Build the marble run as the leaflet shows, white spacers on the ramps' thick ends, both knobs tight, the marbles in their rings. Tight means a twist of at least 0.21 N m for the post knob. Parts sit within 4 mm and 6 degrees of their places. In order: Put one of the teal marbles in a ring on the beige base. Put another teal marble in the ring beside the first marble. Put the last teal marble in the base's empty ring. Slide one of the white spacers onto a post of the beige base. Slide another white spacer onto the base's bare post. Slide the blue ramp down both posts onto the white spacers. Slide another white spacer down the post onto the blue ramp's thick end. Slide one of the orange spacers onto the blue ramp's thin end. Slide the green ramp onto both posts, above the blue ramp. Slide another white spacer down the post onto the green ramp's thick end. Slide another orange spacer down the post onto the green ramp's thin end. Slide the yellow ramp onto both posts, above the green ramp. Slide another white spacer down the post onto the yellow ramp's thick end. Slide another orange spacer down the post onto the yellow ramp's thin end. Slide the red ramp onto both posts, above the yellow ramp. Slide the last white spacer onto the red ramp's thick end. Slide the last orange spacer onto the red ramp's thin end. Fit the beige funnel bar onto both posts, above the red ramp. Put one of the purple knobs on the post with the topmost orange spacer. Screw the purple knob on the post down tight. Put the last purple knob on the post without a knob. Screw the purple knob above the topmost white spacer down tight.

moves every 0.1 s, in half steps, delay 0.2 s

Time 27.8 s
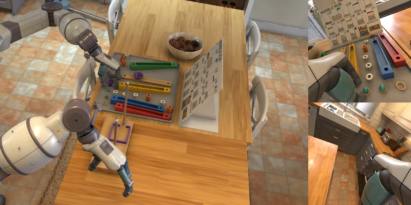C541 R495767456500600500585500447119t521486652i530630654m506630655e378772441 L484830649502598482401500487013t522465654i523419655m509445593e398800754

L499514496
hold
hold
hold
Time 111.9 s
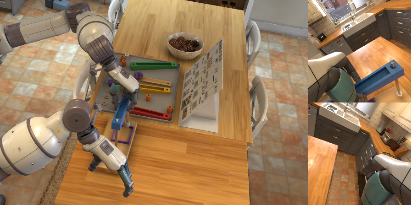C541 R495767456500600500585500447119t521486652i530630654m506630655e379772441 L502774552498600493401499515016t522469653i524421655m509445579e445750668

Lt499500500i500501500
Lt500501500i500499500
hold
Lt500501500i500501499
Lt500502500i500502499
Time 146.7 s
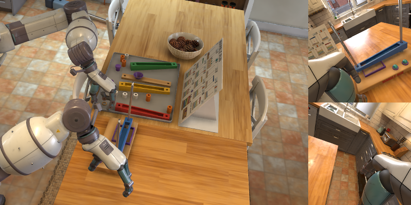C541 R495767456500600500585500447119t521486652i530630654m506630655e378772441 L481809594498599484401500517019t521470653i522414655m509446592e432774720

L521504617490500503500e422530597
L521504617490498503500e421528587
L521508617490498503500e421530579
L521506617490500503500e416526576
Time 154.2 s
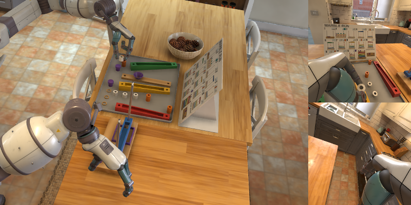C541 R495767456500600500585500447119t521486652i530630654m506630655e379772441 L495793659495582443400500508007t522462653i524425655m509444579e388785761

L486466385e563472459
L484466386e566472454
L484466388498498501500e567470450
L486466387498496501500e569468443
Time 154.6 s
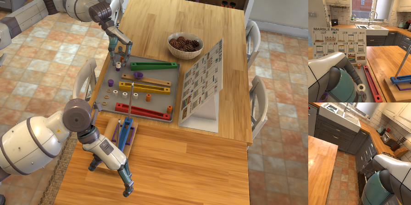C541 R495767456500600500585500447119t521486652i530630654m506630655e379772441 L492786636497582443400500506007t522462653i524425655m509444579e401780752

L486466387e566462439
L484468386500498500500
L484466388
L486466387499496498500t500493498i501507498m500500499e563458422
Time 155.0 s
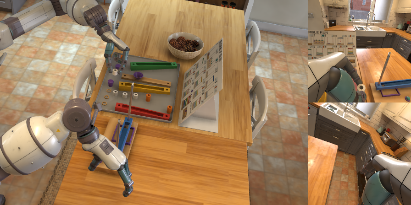C541 R495767456500600500585500447119t521486652i530630654m506630655e378771441 L490779613497582443400500504007t522462653i524425655m509444579e414772740

L486466387t500492498i501508498e558454419
L484466386500496500500i501507498e556454413
L486466385t501492498i501508497e554454405
L486468387500498500500i501507498e546454408
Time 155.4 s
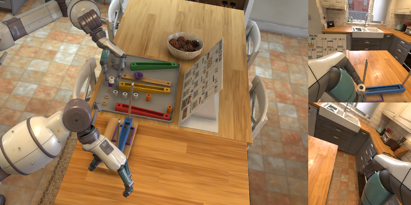C541 R495767456500600500585500447119t521486652i530630654m506630655e379772441 L487772589499582443400500502007t522462653i524425655m509444578e427764724

L486466387499498498500i501508498
L484466388499496498500i501507498
L484466386t500494498i501507498e534456393
L486468387500496500500t500493498e525452393
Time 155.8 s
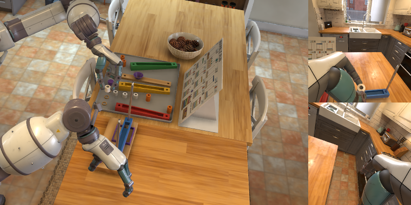C541 R495767456500600500585500447119t521486652i530630654m506630655e379772441 L484764563500582443400500500007t522462653i524425655m509444578e436755703

L493466388t500491498i501508498e520456394
L516472404499496498500t501491498e518474403
L551482431e515486421
L570492461
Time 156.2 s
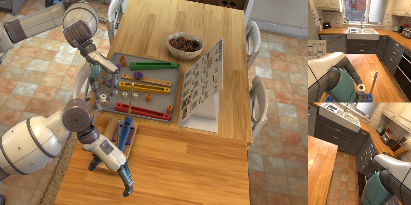C541 R495767456500600500585500447119t521486652i530630654m506630655e379772441 L483758541501582443400500498007t522462653i524425655m509444578e441747682

L562498482498498499500
L540502495
L516500499
Lt500493499i501507498
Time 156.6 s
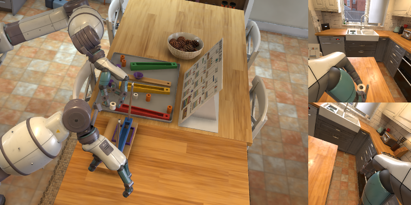C541 R495767456500600500585500447119t521486652i530630654m506630655e378772441 L494757535502582443400500496007t522462653i524425655m509444578e443747673

Lt500496500i501505499m500500501
Lt500497499i500504499m500500503
L502500501t500496499m500501504
Lm500501504
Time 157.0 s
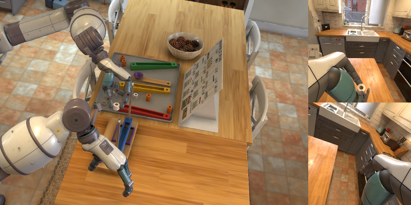C541 R495767456500600500585500447119t521486652i530630654m506630655e378772441 L495757535502582443400500496008t522463654i524424655m509444579e443748674

Lm500500503
hold
hold
L507502479
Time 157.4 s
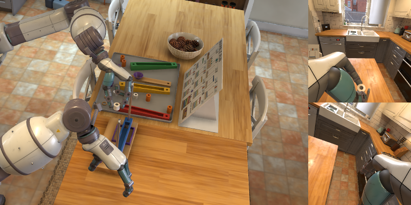C541 R495767456500600500585500447119t521486652i530630654m506630655e378772441 L495757535502582443400500496008t522463653i524424655m509445584e443748674

L516506460
L516514454e506500457
L513520465e505502467
L507522481i501504499m500501501e504506484
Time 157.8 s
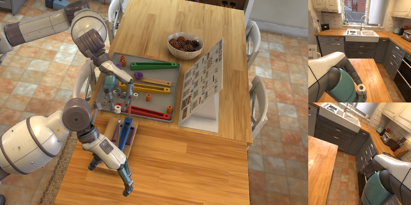C541 R495767456500600500585500447119t521486652i530630654m506630655e378772441 L497758529502582443400500496008t522463653i524424655m509445584e444748668

L503524495
L501524502
L499528502
L500542500i500504499
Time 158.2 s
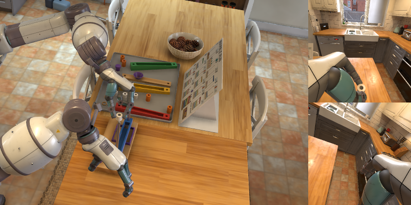C541 R495767456500600500585500447119t521486652i530630654m506630655e379772441 L498763527502582443400500496007t522463653i524424655m509446585e445750666

L499558498e507524510
L500574500e509530510
L498582501i501505499e510534512
L498586501i501504499
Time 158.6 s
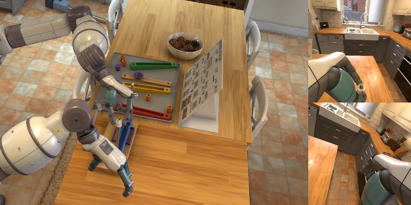C541 R495767456500600500585500447119t521486652i530630654m506630655e379772441 L499773527503582443400500496007t522462653i524424655m509446585e447755668

L498586501
L498588501i500505498e510544507
L498590501t501496499i501506498m500499499e510544505
L498586499t501495499i501507498m500499498e508542506
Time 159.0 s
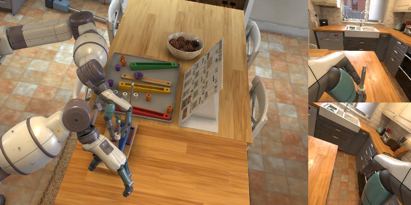C541 R495767456500600500585500447119t521486652i530630654m506630655e378772441 L499791527503582443400500496007t522462653i524424655m509446585e449764670

L498584501t500494498i501507498m500499497e507542504
L498568501i501509498m500500497
L498548499t500493498m500500497
L498528499t501495499i501506498
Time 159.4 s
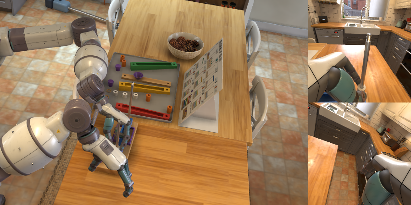C541 R496767456500600500585500447119t521486652i530630654m506630655e378771441 L499808527503582443400500496007t522462653i524424655m509445582e450772671

Li501507498
L498500501t501494499i501508498
Lt500493499i501509498m500499499
L498498501501500502500t500495499i501507498m500500499
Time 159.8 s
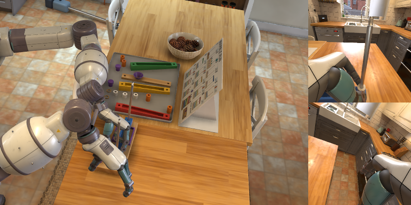C541 R495767456500600500585500447119t521486652i530630654m506630655e378771441 L499811527503582443400500496007t522461653i524424655m509445580e451774671

Lt500499499i500503499
Lt500501500i500500499m500501501
Lt500501500m500500501
Lt500501500i500499500
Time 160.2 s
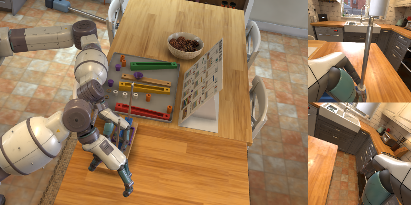C541 R495767456500600500585500447119t521486652i530630654m506630655e378771441 L498811527502582443400500496008t522462653i523422655m509445580e451774671

Lt500502500
L500500500t500504500i500498500
Lt500507500i499493500m500500502
Li499492500m499499505
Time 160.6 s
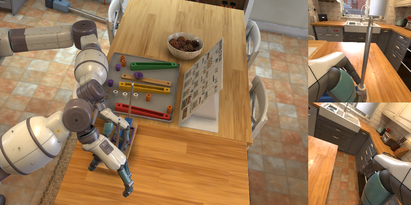C541 R495767456500600500585500447119t521486652i530630654m506630655e378771441 L498811527502582443400500496012t522465653i523420655m509445580e451774671

Li499495500m499500507
Lm500500507
Lt499500500m500500503
L501496502m500500503
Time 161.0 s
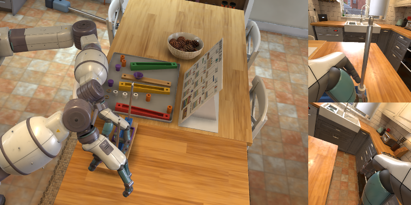C541 R495767456500600500585500447119t521486652i530630654m506630655e378771441 L498811527502582443400500496020t522470653i522414655m509445588e451774671

L499480513m500500503
L498460528e493476525
L488446539m500500502e488466539
L473446543e486466546
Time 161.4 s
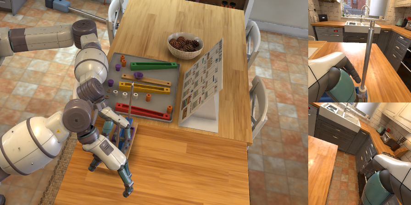C541 R495767456500600500585500447119t521486652i530630654m506630655e378772441 L498808529502582443400500496020t521470653i522414655m509445591e450772673

L440464536500502500500m500501502e487476541
L408484528e488482537
L388500522500504500500e490490530
L385502519e491488526
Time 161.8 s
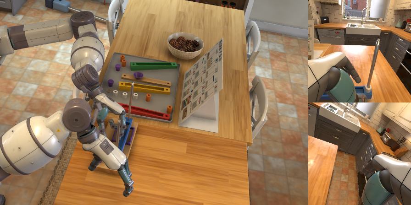C541 R495767456500600500585500447119t521486652i530630654m506630655e378772441 L484800537502582442400500496019t521469653i522414655m509446593e447767682

L385498520502504501500e490480524
L391498525e490480524
L428488546501504502500e484488544
L474478570501504502500e474496570
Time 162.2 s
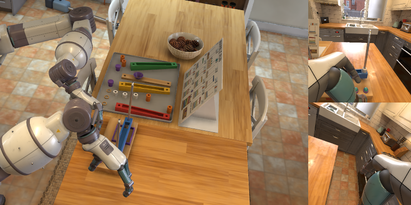C541 R495767456500600500585500447119t521486652i530630654m506630655e378772441 L464799541502582442400501498019t521469653i522414655m509446593e445764687

L524466585501506502500e465498589
L554464588e462502592
L571462588501504502500e461508588
L571462588e460506578
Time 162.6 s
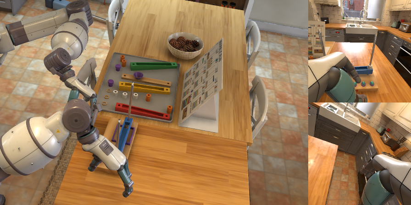C541 R495767456500600500585500447119t521486652i530630654m506630655e378772441 L465794557500582442400501501019t521469653i522414655m509446593e439763704

L570464586501504502500
L569460586
L569464588500502500500
L571460588499502498500e465506552
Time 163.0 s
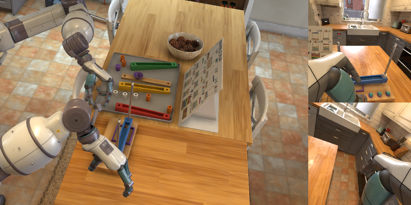C541 R495767456500600500585500447119t521486652i530630654m506630655e378772441 L479786575497582443400499504019t521469653i522414655m509446593e431766718

L570462586e467502545
L569462586500502500500e471502537
L569464586500502500500e477506529
L571462588500502500500e477506529
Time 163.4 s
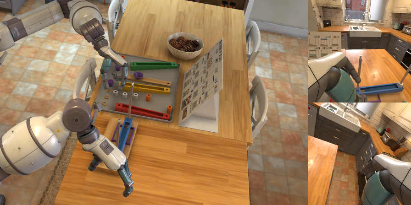C541 R495767456500600500585500447119t521486652i530630654m506630655e378772441 L493778593497582443400500505019t521469653i522414655m509446593e424767728

L570464586500502500500
L570462586500502500500
L569464586502502499500
L569460586502502499500e493498506
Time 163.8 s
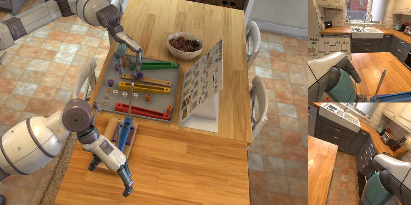C541 R495767456500600500585500447119t521486652i530630654m506630655e378772441 L507770611495582443400499507019t521469653i522414655m509446593e421768732

L569462586500502500500e498494501
L570462586499502498500e499492498
L571462588499502498500
L569468586500502500500
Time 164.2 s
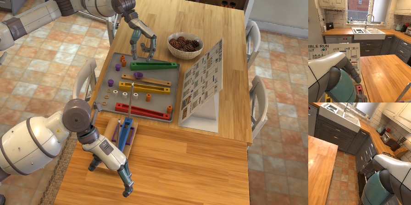C541 R495767456500600500585500447119t521486652i530630654m506630655e378772441 L521762628494582443400500510019t521469653i522414655m509446593e420768733

L561496576500502500500
L551532560502502499500
L529574537502502499500e496532514
Re500500500 L511602516e488546524
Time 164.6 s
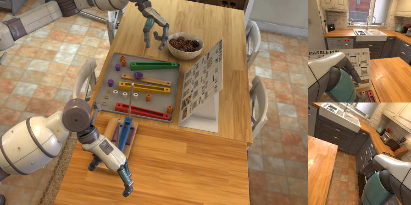C541 R495767456500600500585500447119t521486652i530630654m506630655e378772441 L534761644493582443401499512019t521469653i522414655m509446593e423769731

L501616502499502498500e484554530
L499618498499504498500e486556525
L500618500e486550523
L500618500500502500500
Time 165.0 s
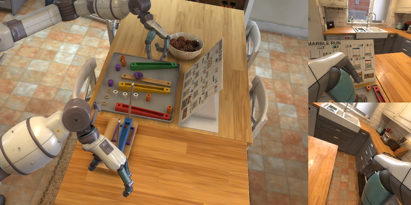C541 R495767456500600500585500447119t521486652i530630654m506630655e379772441 L535783646492582443401500514019t521469653i522414655m509446593e420779736

L498618501500502500500
L498616499500504500500
L498610501e492546509
L500598500498502501500e493538506
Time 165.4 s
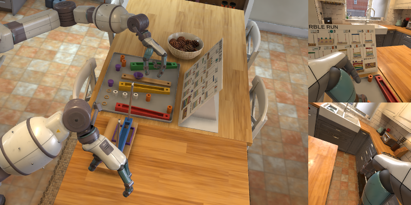C541 R495767456500600500585500447119t521486652i530630654m506630655e379772441 L535810646491582444401500516019t521469653i522414655m509446593e418790739

L500574500e497528503
L500554500500502500500e495520504
L500526500
hold
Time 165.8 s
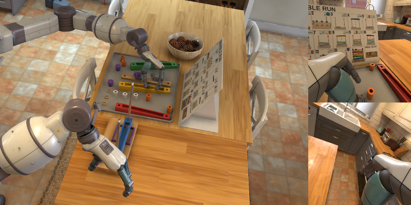C541 R495767456500600500585500447119t521486652i530630654m506630655e379772441 L535823646490582443401500517019t521469653i522414655m509446593e417796740

hold
hold
hold
hold
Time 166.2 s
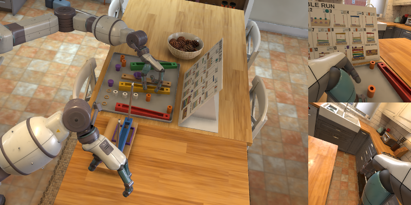C541 R495767456500600500585500447119t521486652i530630654m506630655e379772441 L535824646490582444401500517019t521469653i522414655m509446593e417797740

L496510485
L493518469
L491524463
L493522467
L495522476
